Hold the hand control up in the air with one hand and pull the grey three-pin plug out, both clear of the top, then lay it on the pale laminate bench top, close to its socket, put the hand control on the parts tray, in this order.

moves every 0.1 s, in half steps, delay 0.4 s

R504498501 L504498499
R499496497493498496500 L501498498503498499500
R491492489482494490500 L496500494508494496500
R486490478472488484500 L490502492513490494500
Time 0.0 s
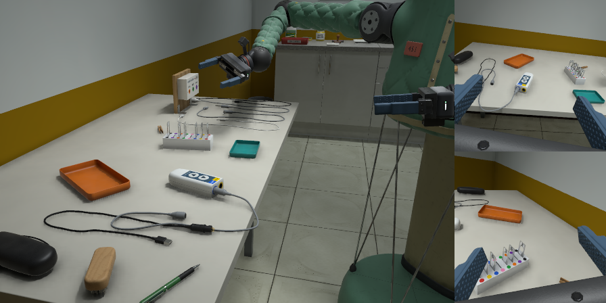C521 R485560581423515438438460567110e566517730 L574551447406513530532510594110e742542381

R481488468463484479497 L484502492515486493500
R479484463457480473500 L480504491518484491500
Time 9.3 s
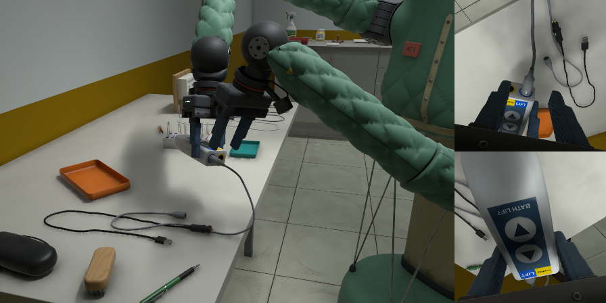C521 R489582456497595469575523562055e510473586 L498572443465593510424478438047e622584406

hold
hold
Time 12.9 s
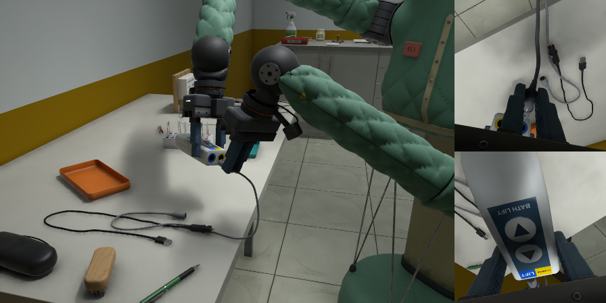C521 R489582456497595469575523562055e511473586 L501582436464593509425477438014e630588404

R413512534504498493500 L428524545506468494500
R411508533504500493500 L427524547506466494500
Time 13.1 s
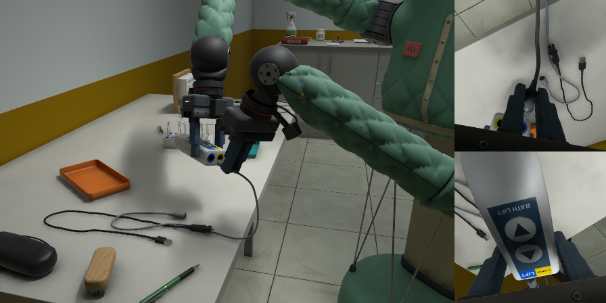C521 R488582456497595470575522562055e510474586 L500582437464593509426478436014e629588405

R416508530504500493500 L428522545508466494500
R414508530504498495500 L428524545508466494500
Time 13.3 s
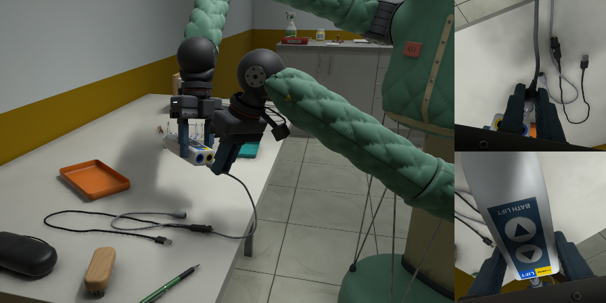C521 R480583458499596470576520562055e508478589 L494584440465593508432481429014e623589409

R409510530504498495500 L428524545508464494500
R409512532504500493500 L426526544506464494500
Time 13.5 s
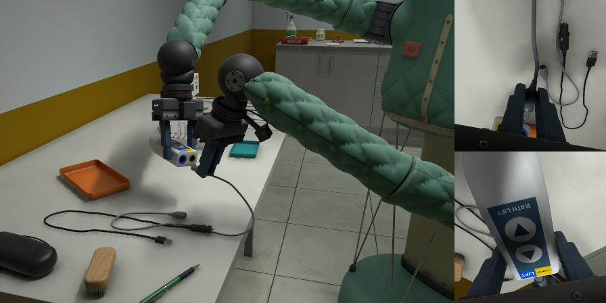C521 R470585462502596472576517563055e506484590 L486588445467594507441485421014e615590415

R413510532506500494500 L428526543506466494500
R413510532506498494500 L432526544508468494500
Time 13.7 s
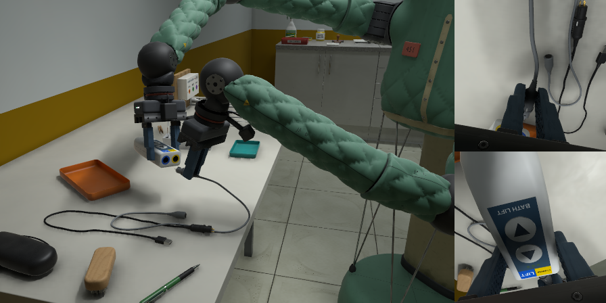C521 R461587465506596473576513564055e505489591 L478591449468595505451489414014e608590421

R414508528504498495500 L446530534505474498500
R421508526504500495500 L465534522503482499500
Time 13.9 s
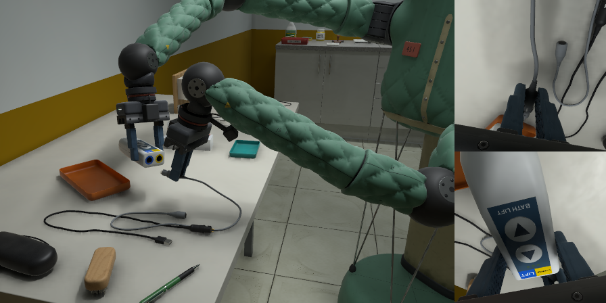C521 R451588468508596475576510565055e504495590 L470594454470595504463493407014e601589429

R438506521503500497500 L483534511503490499500
R456502517505500498500 L496530501502496501500
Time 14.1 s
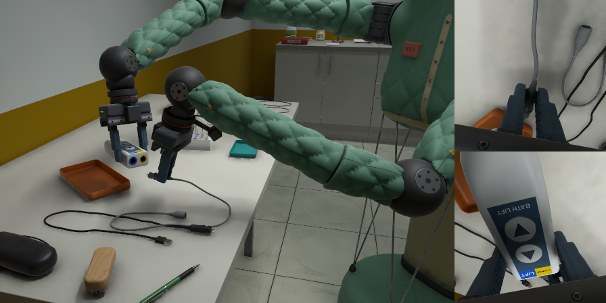C521 R441590472511597477576507565055e503500588 L462597459473596503475496403014e594587436

R479496512 L502526501
L504524499
